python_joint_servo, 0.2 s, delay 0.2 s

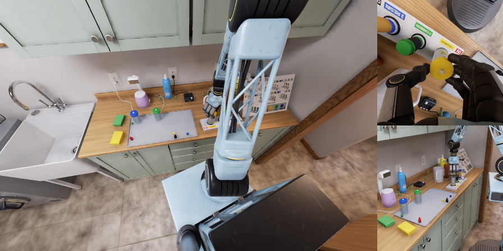R joints 24 20 -6 128 4 33 -140, 491 -241 1045, 0 0 -100, -29 96 0, 49, tips 0 -34 175, 30 26 176, 0 39 178, -30 25 176. Torso joints 591. Camera 7 173 1732, 53 -24 -81, -41 -91 0
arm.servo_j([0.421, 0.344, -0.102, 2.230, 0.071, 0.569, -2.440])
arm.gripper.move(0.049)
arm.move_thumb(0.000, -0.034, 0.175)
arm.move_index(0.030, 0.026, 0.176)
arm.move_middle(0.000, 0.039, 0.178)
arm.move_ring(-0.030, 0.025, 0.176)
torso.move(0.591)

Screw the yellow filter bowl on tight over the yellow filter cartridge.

arm.servo_j([0.270, 0.344, -0.273, 2.244, 0.168, 0.571, -1.768])
arm.gripper.move(0.035)
arm.move_thumb(0.000, -0.016, 0.170)
arm.move_index(0.030, 0.024, 0.176)
arm.move_middle(0.000, 0.021, 0.175)
arm.move_ring(-0.030, 0.024, 0.176)
